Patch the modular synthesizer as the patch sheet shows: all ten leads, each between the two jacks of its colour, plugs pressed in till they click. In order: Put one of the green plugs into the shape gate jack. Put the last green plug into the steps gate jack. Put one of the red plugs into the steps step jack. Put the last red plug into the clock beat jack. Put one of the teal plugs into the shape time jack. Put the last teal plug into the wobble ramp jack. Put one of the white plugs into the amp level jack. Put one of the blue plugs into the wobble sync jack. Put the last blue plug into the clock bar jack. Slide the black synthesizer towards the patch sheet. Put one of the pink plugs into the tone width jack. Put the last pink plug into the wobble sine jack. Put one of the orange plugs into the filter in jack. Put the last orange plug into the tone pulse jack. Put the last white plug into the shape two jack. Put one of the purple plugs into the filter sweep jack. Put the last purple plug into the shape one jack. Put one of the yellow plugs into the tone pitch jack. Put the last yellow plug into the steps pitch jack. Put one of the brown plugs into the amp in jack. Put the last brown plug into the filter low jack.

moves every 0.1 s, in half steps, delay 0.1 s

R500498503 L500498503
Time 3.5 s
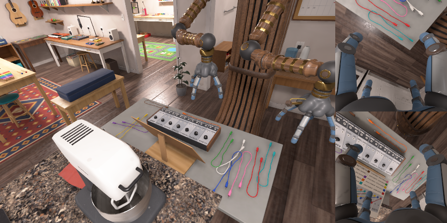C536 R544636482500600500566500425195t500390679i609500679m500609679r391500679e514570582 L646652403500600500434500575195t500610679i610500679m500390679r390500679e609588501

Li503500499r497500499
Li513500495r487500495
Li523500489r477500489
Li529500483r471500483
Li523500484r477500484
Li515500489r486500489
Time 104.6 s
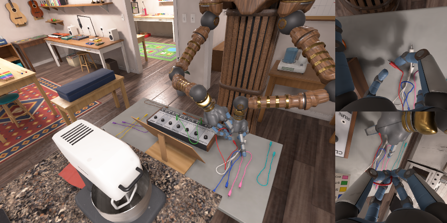C536 R565666420556582489543460419005t500488678i513500678m500512678r488500678e504628528 L589717452500600500600500508029t500525663i646500657m500476663r354500657e684617423

Rt502526481 L499514503t500495500m500505500
Rt502526481 L499504503t500495500m500505500
Rt502526481 Lt500495500m500506500
Rt502526481 Lt500495500m500506500
Rt502526482 Lt500495500m500506499
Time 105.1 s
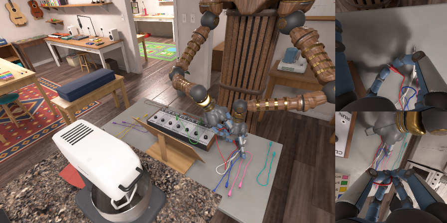C536 R565666420556582489543460419005t500488678i513500678m500512678r488500678e504628528 L589720452500600500600500508014t500517663i646500657m500484663r354500657e684618424

Rt502526482 Lt500495500m500506499
Rt502526482 Lt500495500m500506500
Rt502526482 Lt500499499m500502498r501500501
Rt502526482 Lt500498497i498500503m500505495r504500503
Rt502526481 Li495500504r507500506
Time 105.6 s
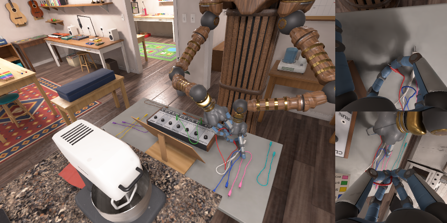C536 R565666420556582489543460419005t500488678i513500678m500512678r488500678e504628528 L589720452500600499600500508006t500513664i646500657m500488664r354500658e684618424

Rt502526481 Lt500496497i493500506m500506496r508500506
Rt502526481 Li492500506r508500506
Rt502526481i460499467 L501496502t500495498i493500505m500506497r508500506
R495492512496494502500t502526481 L501486502t500495497i494500504m500507495
R487482520494488505500t502526481 L499470503m500508495r503500502
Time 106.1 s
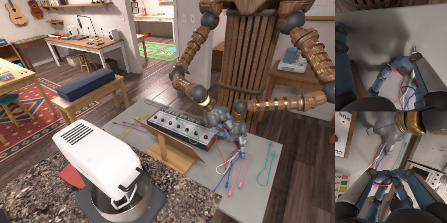C536 R565666420556582489543459420005t500488678i513500678m500512678r488500678e503628529 L589720451500600499600500508005t500513663i636500665m500489663r364500665e684617424

R476468537488480512500t502526481 L499446498499510507500t500494496i500500501m500509494e513466482
R466454553485470519500t502526481 L500426491496522515500t500494495m500510493r498500499e530446476
R458444563482460522500t502528480i458499464m502460467r538500468 L502416481493534521500t500493495m500511492
R454438570481456525500t502531476i454499458m502456461r542500462 L501416470488542526500
R454442574484454526500t502534472i450499452m502452455r546500456e450458525 L501420462485546528500t500492494i500500499m500512491r501500500
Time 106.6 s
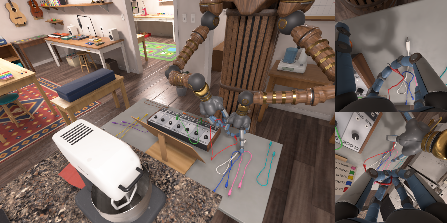C536 R555655432545589490569458441005t500488678i513500678m500512678r488500678e493623535 L588702448487599496598513488004t500513663i636500666m500489663r364500666e695603419

R452450575486452525500t502536470i449499449m502450452r547500453e446452527 L500422460481546529500
R453470581489452523500t502536471e436442538 L499422458478546529500t500491493i499500500m500514489r501500500
R458496590492452524500t502535471e441450547 L500422455476544528500
R468528585492450524500t502535471r547500454e461478548 L499422453473542527500i498500502m500515488r501500501
R483558573494450523500t502535471e481502543 L500424455473542527500t500490492i498500502m500516487
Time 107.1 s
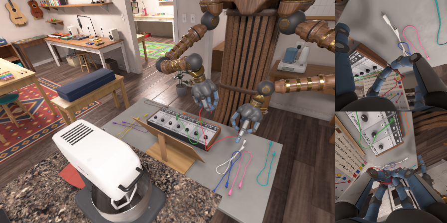C536 R543648454526596494595473483004t500488677i513500678m500512678r489500677e479613548 L587680435458590489577529444004t500512663i634500666m500489663r366500667e714581419

R493578562495450522500t502535471e492508533 L499426453470540526500
R497586553498450523500t502535471e495506522 L498426452466538526500t500489491i498500501m500517486r502500502
R502590544500450522500t502535471e498502510 L499426453463536525500
R502592535502452521500t502535471 L499426453461534526500t500488491i498500501m500519485r503500502
R500592522502462517500t502535471 L498430456462532523500t500488490m500519484r501500501
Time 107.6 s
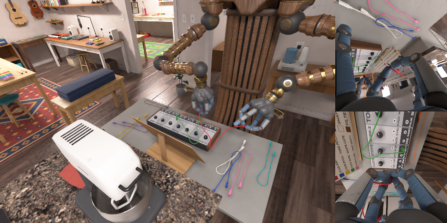C536 R541671469507600499595494531004t500488677i513500678m500512678r489500677e477615555 L586659422434573483543519412004t500512663i632500668m500489663r368500668e729564426

R499588512501476511500t502535471i448499448 L498438461465526520500t500487490i498500501m500520483
R500566504500490504500t502535471 L499454471472518516500t500487489m500521482r501500500
R500540504t502535471 L499470485483510511500i498500501r499500499
R499518503t503535471 L499484494492504506500t500486488i498500501m500522481r500500499
Rt500532475i454500459m500454458r544500460 Lm500523480r503500501
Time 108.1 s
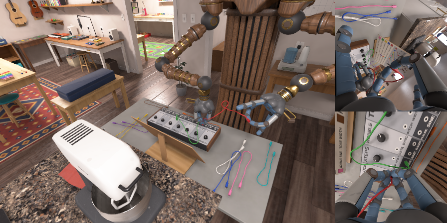C536 R541690471500600500589500545004t500488677i513500678m500512678r489500677e479619555 L586646413421558481524500403004t500512663i629500670m500489663r369500669e736561431

Rt500527480i459500467m500459466r538500468
Rt500526481i461500469m500461469r536500470 Lt500485487i498500501m500524479r504500502
Li498500502m500525478r502500502
Lt500484486m500525477
hold
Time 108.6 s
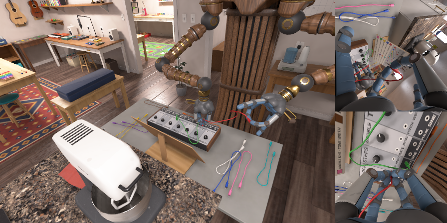C536 R541690471500600500589500545005t500488677i513501678m500512678r489500678e479619555 L586646413421557480524500403004t500512663i627500671m500489663r373500671e737562431

Lt500483485i498500501m500526475r502500501
hold
Lt500482484i498500501m500528474r502500501
hold
Lt500481483i498500501m500529472r502500501
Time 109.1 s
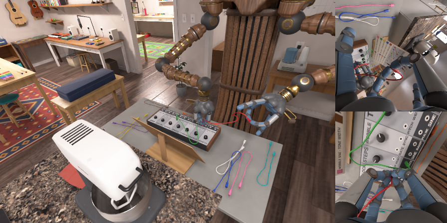C536 R541690471500600500589500545005t500488677i513501678m500512678r489500678e479619555 L586646413421557480524500403003t500512663i625500673m500489663r375500673e737562431

hold
Lt500481482i498500501m500530470r503500501
hold
Lt500480481i498500501m500531469r502500501
hold
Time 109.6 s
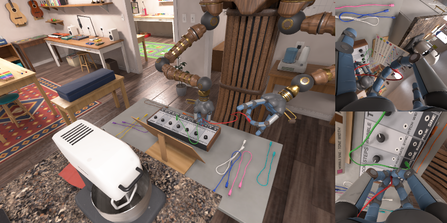C536 R541690471500600500589500545005t500488677i513501678m500512678r489500678e479619555 L586646413421557480524500403003t500512663i623500674m500489663r379500674e737562431

Lt500479480i497500501m500532467r502500501
hold
Lt500478479i498500501m500533465r502500501
hold
Li498500501m500534464r502500501
Lt500477478m500534463
hold
Lt500476477i498500501m500535461r502500501
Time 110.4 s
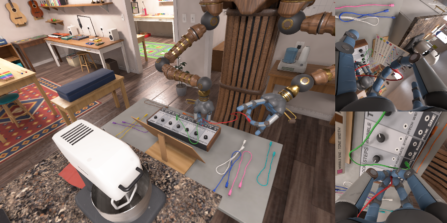C536 R541690471500600500589500545005t500488677i513501678m500512678r489500678e479619555 L586646413421557480524500403003t500512663i617500676m500489663r383500676e737562431

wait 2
R499512503501500502500
R499524503503500505500
R499524503
R498518501502500504500
R501512502
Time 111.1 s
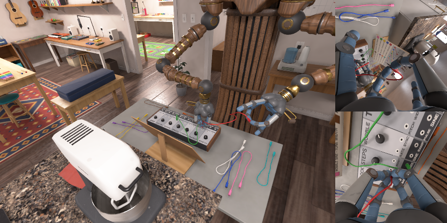C536 R540695470497600502589502545005t500488677i513501678m500512678r489500678e481620553 L586646413421557480524500403003t500512663i617500676m500489663r383500676e737562431

R504506503
R503504501
R503504501
R501506502
R499506503
